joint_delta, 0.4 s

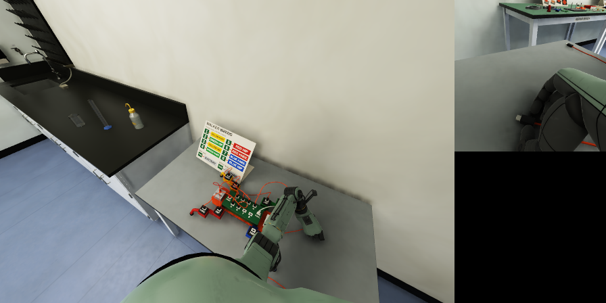R joints 63 27 59 -44 -92 143, 190 -591 -1, -10 -49 -87, -97 24 -3, 12, tips 23 34 129, 23 78 130, 8 53 90, -14 49 79. Torso joints 685. Base. Head -24 44. Camera 105 -33 869, 66 -29 -69, -40 -92 0

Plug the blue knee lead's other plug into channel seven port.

R500502494500503502494t499504500i500496501m500500499r500500499 B500500500
